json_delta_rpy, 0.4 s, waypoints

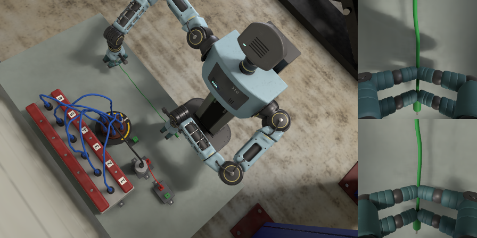R 341 -485 27, 0 0 -100, 100 1 0, 0, tips 19 -4 108, 19 6 108, -19 7 108, -19 -7 108. L 343 -33 26, 0 0 -100, -100 1 0, 0, tips 19 5 107, 19 -6 108, -19 -7 108, -19 7 107. Base. Camera 718 131 1263, -33 -14 -93, -76 63 17

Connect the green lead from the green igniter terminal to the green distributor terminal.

{"right": {"position": {"x": 34.3, "y": 54.9, "z": 46.4}, "rotation": {"roll": 15.8, "pitch": -0.1, "yaw": -6.3}, "thumb": {"thumb_x": 0.0, "thumb_y": 8.5, "thumb_z": -7.1}, "index": {"index_x": 0.0, "index_y": -13.5, "index_z": -12.0}, "middle": {"middle_x": 0.0, "middle_y": -13.3, "middle_z": -11.1}, "ring": {"ring_x": 0.0, "ring_y": 13.5, "ring_z": -12.0}}, "left": {"position": {"x": 25.6, "y": 9.8, "z": 66.2}, "rotation": {"roll": -10.1, "pitch": 0.0, "yaw": 7.4}, "thumb": {"thumb_x": 0.0, "thumb_y": -7.9, "thumb_z": -6.3}, "index": {"index_x": 0.0, "index_y": 13.1, "index_z": -11.1}, "middle": {"middle_x": 0.0, "middle_y": 12.0, "middle_z": -10.0}, "ring": {"ring_x": 0.0, "ring_y": -12.5, "ring_z": -10.1}}}
